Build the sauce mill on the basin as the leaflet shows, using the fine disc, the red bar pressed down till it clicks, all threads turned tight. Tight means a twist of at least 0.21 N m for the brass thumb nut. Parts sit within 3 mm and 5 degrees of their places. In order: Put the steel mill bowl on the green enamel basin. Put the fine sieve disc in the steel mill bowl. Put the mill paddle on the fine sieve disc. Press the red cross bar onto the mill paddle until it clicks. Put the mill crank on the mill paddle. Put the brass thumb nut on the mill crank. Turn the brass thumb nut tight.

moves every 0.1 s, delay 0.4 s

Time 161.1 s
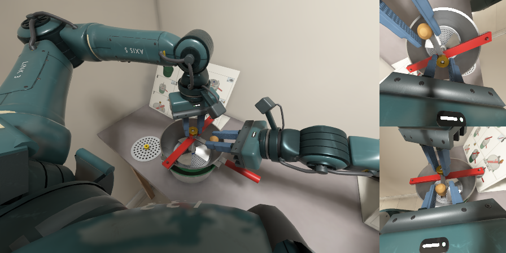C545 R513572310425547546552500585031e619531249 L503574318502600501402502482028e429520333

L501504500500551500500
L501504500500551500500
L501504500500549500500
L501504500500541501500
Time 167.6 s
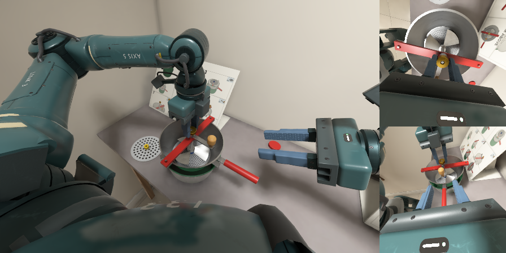C545 R538557295424547546552500585048e630531214 L502574319503600501560497580028e427527334

hold
hold
hold
L500496500
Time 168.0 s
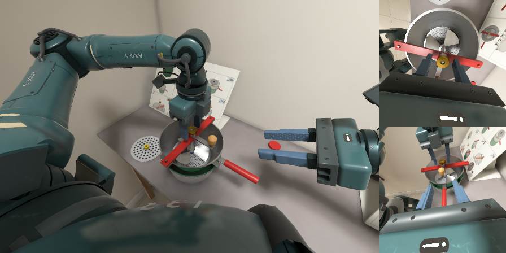C545 R538557295424547546552500585048e630531214 L502574319502600501560498580050e428527334

L499489501
L493481506
L481477514499500500500
L469478522
L460484528
L458490530
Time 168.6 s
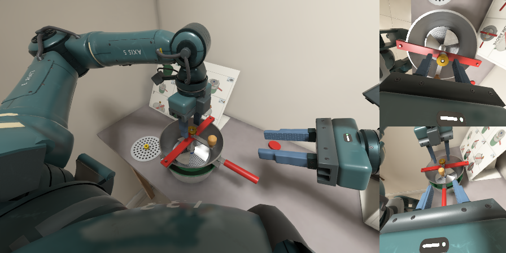C545 R538557295424547546552500585048e630531214 L502571319502600501560498580050e428526334

L458492529500500500500
L465493525
L475495518
L486498510
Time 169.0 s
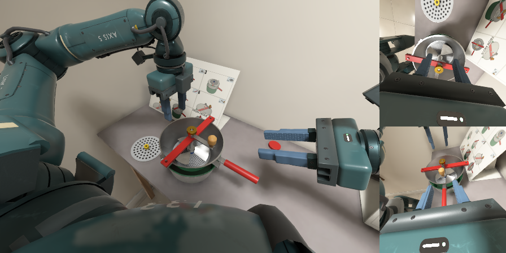C545 R538557295424547546552500585048e630531214 L488563329502600501560498580050e416526329

hold
L499500501
hold
hold
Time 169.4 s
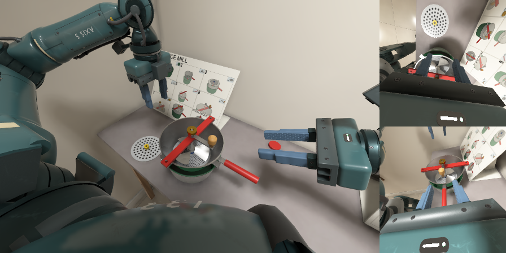C545 R538557295424547546552500585048e630531214 L475560338502600501560498580050e405529322

hold
hold
hold
hold
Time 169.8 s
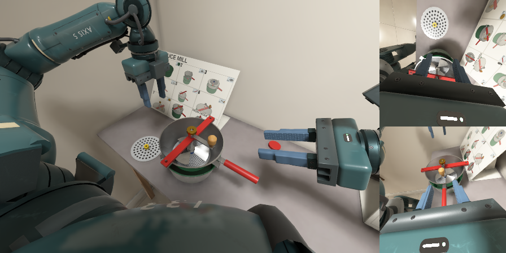C545 R538557295424547546552500585048e630531214 L475560339502600501560498580050e404529321

hold
hold
hold
hold
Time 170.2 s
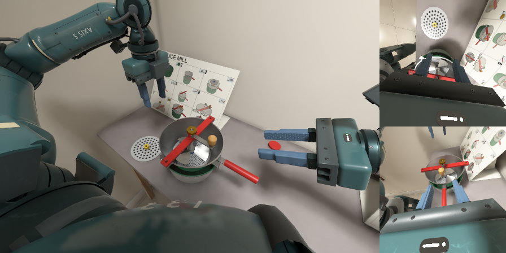C545 R538557295424547546552500585048e630531214 L475560339502600501560498580050e404529322

done
